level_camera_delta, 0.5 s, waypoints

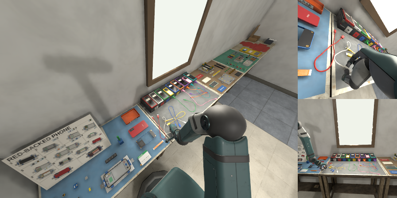R 184 807 312, 1 100 0, -2 0 100, 0, tips 17 36 106, 20 55 108, 6 44 63. Base. Head 52 50. Camera 825, 0 77 64, 100 0 0

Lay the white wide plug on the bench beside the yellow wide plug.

R469499531500495501501t503515491i502486490m500501499 B500500499
